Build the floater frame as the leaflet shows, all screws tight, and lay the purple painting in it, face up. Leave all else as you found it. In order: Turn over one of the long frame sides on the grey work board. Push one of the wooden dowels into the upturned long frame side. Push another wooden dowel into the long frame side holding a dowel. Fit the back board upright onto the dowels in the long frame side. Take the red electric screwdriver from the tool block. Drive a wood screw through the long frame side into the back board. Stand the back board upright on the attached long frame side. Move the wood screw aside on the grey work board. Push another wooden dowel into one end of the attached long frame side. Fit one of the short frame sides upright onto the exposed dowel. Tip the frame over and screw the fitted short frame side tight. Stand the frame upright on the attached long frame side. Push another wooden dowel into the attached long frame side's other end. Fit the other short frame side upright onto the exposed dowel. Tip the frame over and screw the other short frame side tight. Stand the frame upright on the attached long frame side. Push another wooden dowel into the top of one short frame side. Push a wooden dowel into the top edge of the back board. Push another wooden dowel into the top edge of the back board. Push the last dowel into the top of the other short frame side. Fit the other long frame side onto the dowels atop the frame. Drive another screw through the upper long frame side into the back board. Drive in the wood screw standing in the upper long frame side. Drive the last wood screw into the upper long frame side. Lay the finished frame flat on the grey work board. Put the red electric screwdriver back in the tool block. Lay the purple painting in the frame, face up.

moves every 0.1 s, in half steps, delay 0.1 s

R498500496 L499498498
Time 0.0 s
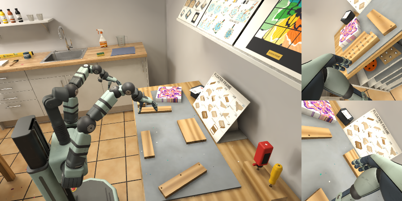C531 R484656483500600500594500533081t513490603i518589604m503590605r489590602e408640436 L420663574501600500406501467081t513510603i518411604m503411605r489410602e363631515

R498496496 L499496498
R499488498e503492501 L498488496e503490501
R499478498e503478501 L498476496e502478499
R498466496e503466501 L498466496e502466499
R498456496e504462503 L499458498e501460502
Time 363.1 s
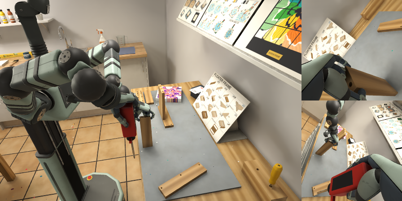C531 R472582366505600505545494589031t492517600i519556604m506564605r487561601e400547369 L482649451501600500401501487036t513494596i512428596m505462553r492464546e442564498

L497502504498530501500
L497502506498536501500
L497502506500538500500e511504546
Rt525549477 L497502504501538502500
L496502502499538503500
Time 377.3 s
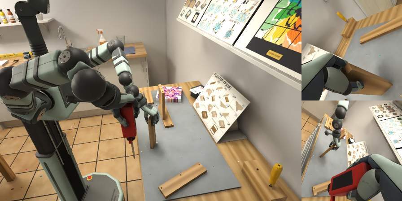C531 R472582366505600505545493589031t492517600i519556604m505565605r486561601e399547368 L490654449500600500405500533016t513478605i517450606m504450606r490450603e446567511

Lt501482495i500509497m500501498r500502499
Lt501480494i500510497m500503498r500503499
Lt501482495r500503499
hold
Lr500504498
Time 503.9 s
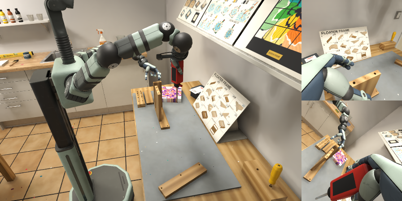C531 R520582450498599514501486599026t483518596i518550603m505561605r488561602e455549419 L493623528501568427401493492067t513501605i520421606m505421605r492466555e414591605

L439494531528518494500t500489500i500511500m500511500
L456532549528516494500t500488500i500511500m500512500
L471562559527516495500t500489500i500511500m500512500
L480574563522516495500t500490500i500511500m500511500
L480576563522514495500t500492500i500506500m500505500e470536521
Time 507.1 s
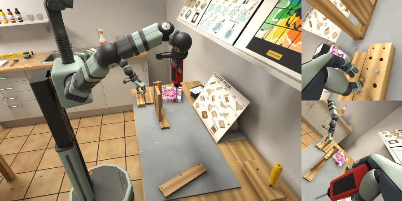C531 R520582450498599514501486599026t483518596i518550603m505561605r488561602e456549419 L470682581500600500407500538018t513476604i520445606m505446605r492466556e389604617

L500520500
L498516501t500498500i500503500m500501500
L497512499t500495500i500506500m500505500
L497508499i500506500
L497504499t500496500i500505500m500505500
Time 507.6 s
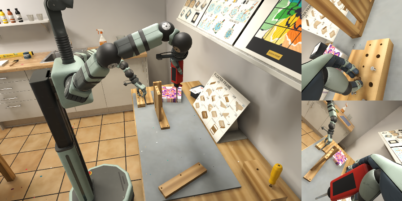C531 R520582450498599514501486599026t483518596i518550603m505561605r488561602e456549419 L470686581500600500408500539012t513473604i520449606m505448605r492466556e390606617

Lt500496500m500504500
Lt500496499i500503499m500502499r500500499
Lt499500500i500501500m500501500
Lt499500500i500501500
Lt500496499i499503499m500502499r500500499
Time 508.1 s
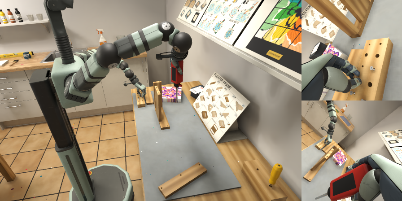C531 R520582450498599514501486599026t483518596i518550603m505561605r488561602e455549419 L470687581500600500408500539004t513469604i520453606m505452605r492466555e391606616

Lt501493498m500503499r500500497
Li499504499m500503499
hold
Lm500503499r500500498
Lr500500498
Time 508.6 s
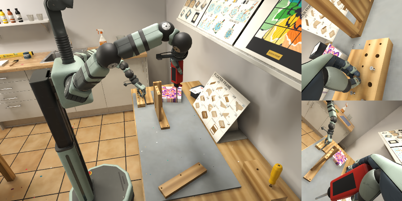C531 R520582450498599514501486599026t483518596i518550603m505561605r488561602e455549419 L470687581500600500408500539001t513467604i519455605m505453605r492466552e391606616

Lt500495499r500500498
hold
L497494499t500496499i500502499r500499498
L497488499t500497499m500501499r500499499
L498482501t500498499i500501499r500499500
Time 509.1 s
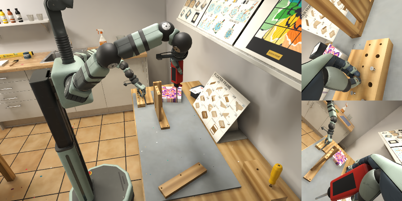C531 R520582450498599514501486599026t483518596i518550603m505561605r488561602e456549419 L470686581500600500408500539000t513468604i520455605m505454605r492466549e391606616

L498476501t500499500m500501500r500500502
L497466499m500501500
L497456499t500496499m500502500
L497458499m500502499
L497466499t500496499i500501500
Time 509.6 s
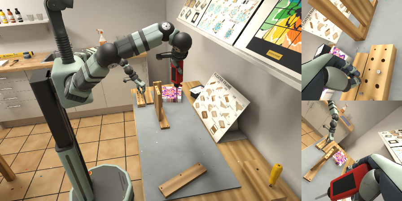C531 R520582450498599514501486599026t483518596i518550603m505561605r488561602e455549419 L470678581500600500408500539001t512468604i520455605m505453605r492465551e389603617

L498480501t500498499
hold
Lt500499500i500501500m500501500r500500501
hold
B499499499
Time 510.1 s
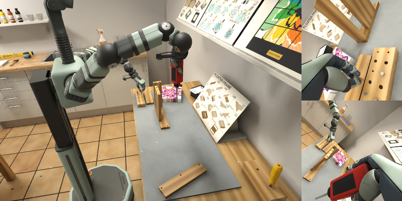C531 R520582450498599514501486599026t483518596i518550603m505561605r488561602e456549419 L471675581500600500408500539002t512468604i520455605m506453605r492465551e389601618

Lr500500501 B495493494
B487483485
L496496493502500499500t500499499r500501501 B478470475
L494492485 B471460466
Lr500500501 B466454460
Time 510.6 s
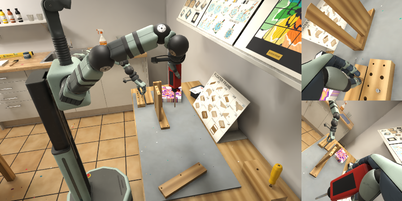C531 R515582435498599513506487599026t483518596i518550603m505561605r488561602e450549408 L472676567500600499410500543002t512469604i520455605m506453605r492466553e391601609

B464452458
B466455461
B471462467
B478472475
B487483485
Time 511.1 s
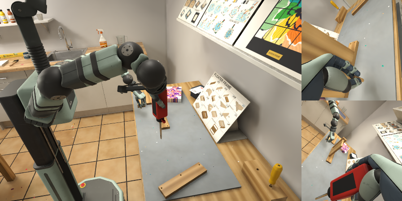C531 R495582385501599515520485597026t483518596i518550603m505561605r488561602e428549370 L471674523500600501417500555002t512469604i520455605m506453605r492466554e398601578

Lt501498500
hold
hold
hold
hold
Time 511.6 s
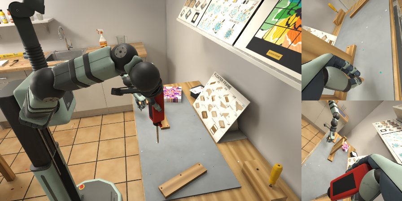C531 R494582383500599514522487597026t483518596i518550603m505561605r488561602e424549364 L472676521500600500417500556002t513469604i520455605m506453605r492466554e399601572

hold
hold
Lt500499499
hold
hold
